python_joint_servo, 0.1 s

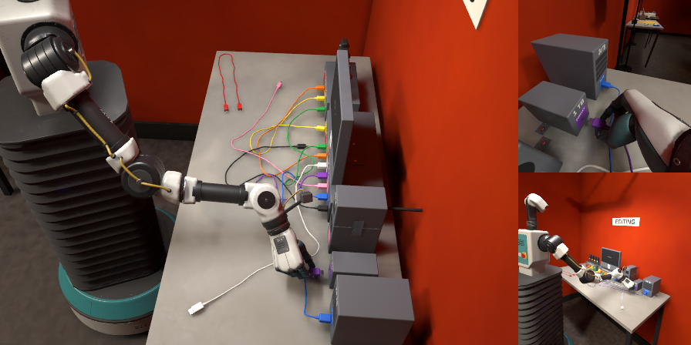R joints 26 32 54 -17 -60 120, 507 -650 37, 53 -20 -83, -35 -94 0, 7, tips 16 30 124, 16 60 126, 7 45 63, -10 43 56, -22 42 51. Torso joints 366. Base. Camera 188 -1215 1089, 21 65 -73, 95 -31 0
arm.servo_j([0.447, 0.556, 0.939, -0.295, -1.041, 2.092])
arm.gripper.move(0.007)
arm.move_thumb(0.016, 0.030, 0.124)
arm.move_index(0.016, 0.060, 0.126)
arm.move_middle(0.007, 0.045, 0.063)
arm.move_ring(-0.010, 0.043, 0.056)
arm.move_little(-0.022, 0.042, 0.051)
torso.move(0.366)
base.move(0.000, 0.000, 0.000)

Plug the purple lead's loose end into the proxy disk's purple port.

arm.servo_j([0.461, 0.552, 0.923, -0.307, -1.040, 2.093])
arm.gripper.move(0.000)
arm.move_thumb(0.017, 0.039, 0.122)
arm.move_index(0.018, 0.051, 0.123)
arm.move_little(-0.021, 0.041, 0.052)
